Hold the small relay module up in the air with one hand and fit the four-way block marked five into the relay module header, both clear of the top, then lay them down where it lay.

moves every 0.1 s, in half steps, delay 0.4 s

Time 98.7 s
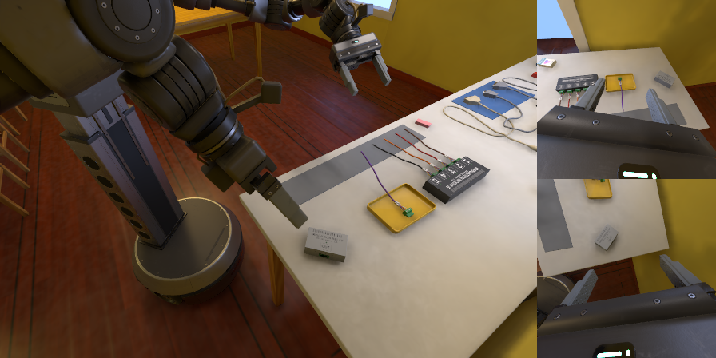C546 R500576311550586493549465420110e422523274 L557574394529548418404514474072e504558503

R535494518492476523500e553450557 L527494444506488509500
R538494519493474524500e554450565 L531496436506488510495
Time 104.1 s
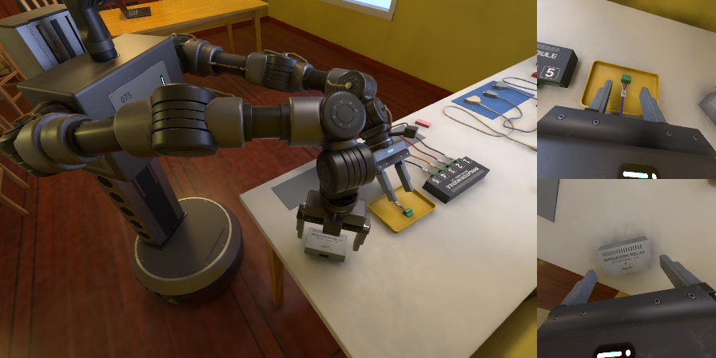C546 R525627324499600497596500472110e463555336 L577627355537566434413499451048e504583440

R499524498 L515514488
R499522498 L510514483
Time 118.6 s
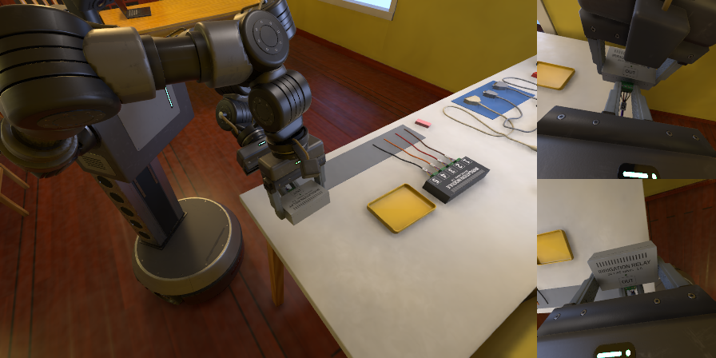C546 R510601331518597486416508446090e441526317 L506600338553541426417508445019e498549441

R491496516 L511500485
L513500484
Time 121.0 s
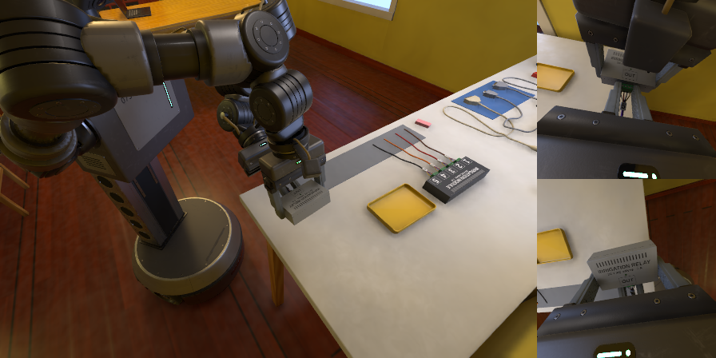C546 R510601331518598487416508446090e440524318 L506600337553541426417508445021e499549441

L487488520
L472478539
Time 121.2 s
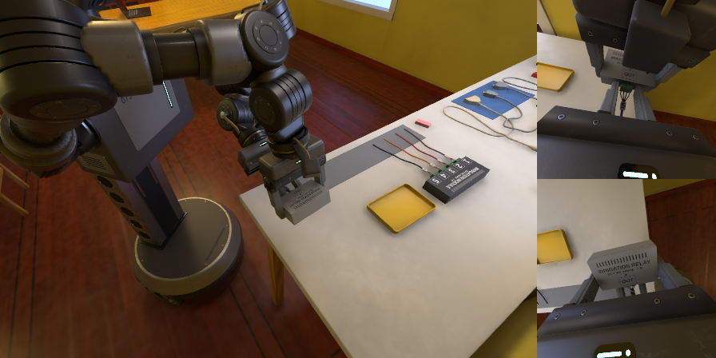C546 R510601331518597486416508446090e440524318 L506600337553541426417508445027e499549441

L461470559499500498516
R500500500500496500500 L458464579
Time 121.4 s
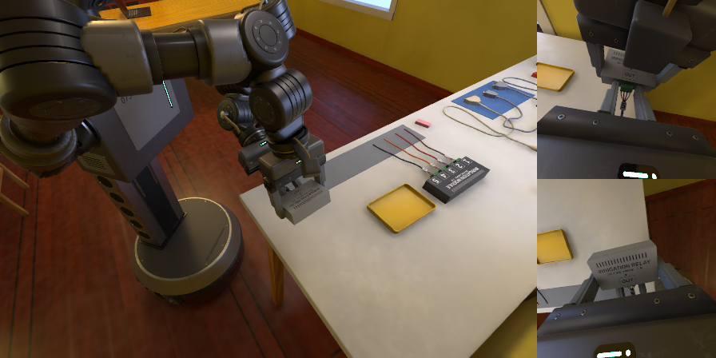C546 R510601331518597486416508446090e440524318 L506600337553541426417508445027e499549441

R502502499501490502500 L460464593500500500529e479432539
R506506498501482502500 L463468592
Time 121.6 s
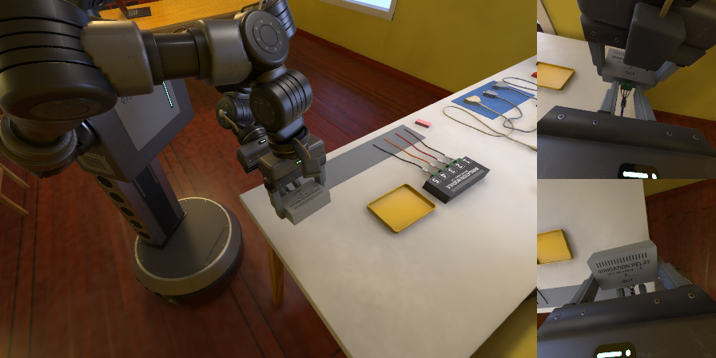C546 R510601331518597486416508446090e440524318 L505599339553541426417507445027e499548442

R510508498501474504500 L472474580503498501506
R514512497504466505500 L481484555
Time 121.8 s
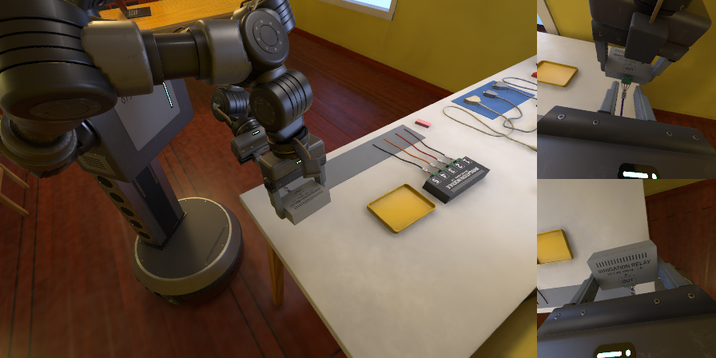C546 R510601331518597486416508446090e440524318 L501596344553540426417508445027e498544445

R515514494504462505500 L487490533
R513514495504460505500 L493496516
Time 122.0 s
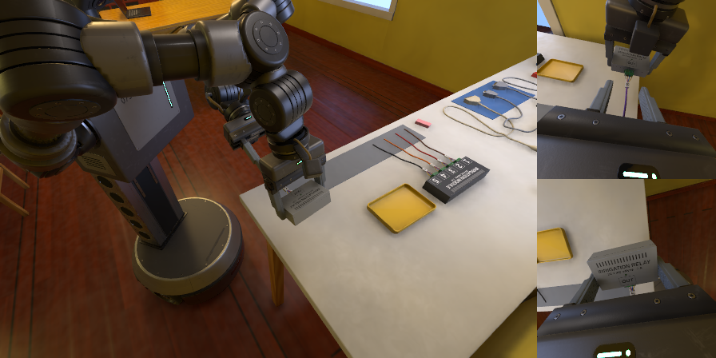C546 R510601331518598487418507443090e440524318 L497592354553540425417508445054e497538449

R513514495502460506500
R514514497501460504500e514520499
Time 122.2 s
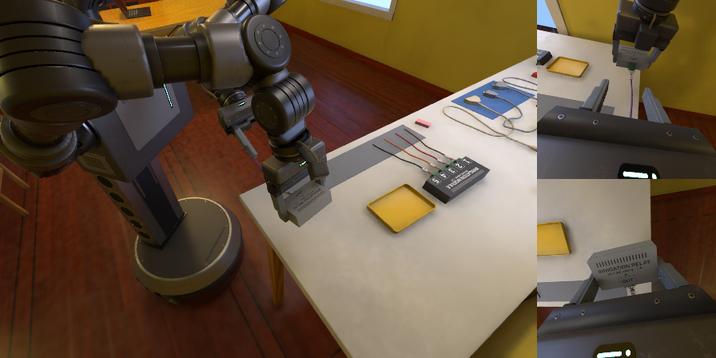C546 R511602331518598489423507436090e441525318 L493590363553540426417508445060e494531453

R514514497501460504500
R513514495501460504500
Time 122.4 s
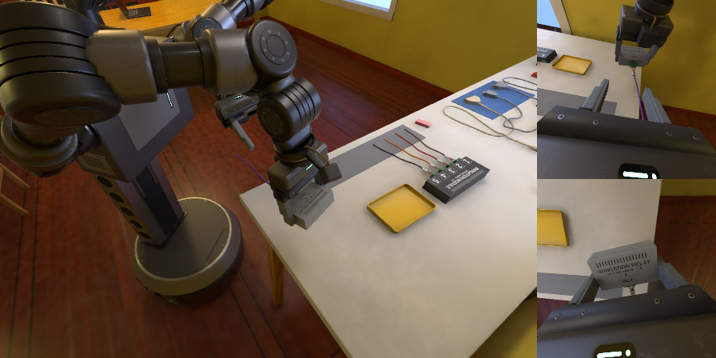C546 R513604330517598493433506426090e442526317 L492589366553541426417508445060e493528455

R511514496500458504500e520520507
R510514498500458504500
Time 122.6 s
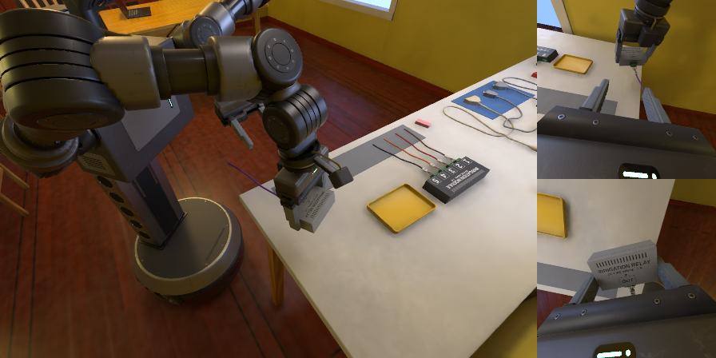C546 R514605329515599497444506417090e443527318 L492588367553541426417508444060e492527455

R510514498500460504500
R512514497500460504500e521520515
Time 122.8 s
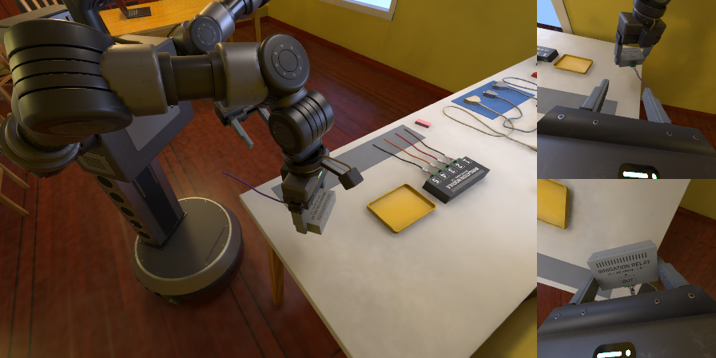C546 R516607329514599499457505410090e444529317 L492588367554541426417508444060e492527455

R511514496500460504500e522522517
R509514496498460505500e521522520
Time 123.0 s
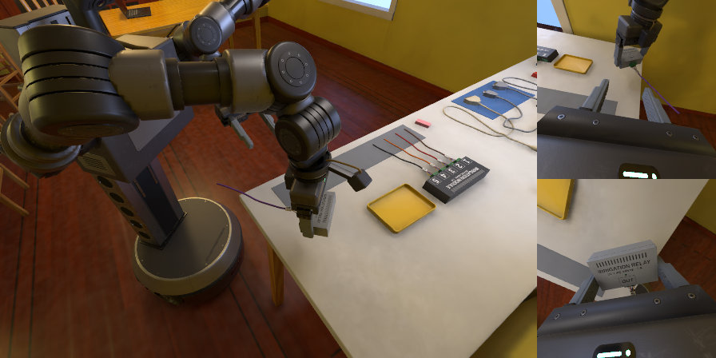C546 R517608329513599501471505404090e446531318 L492588367554541426417508444060e492527455

R509514496497460503500e520518522
R508514499497460503500
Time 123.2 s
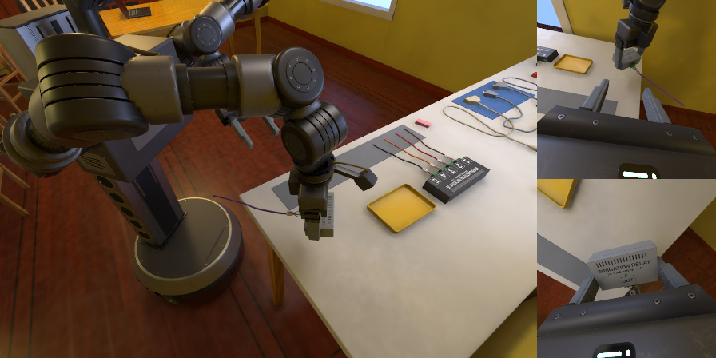C546 R518610328510599503485504401090e448533319 L492588367554541426417508444060e492527455

R507514497497458503500
R507512495497460503500e517518521
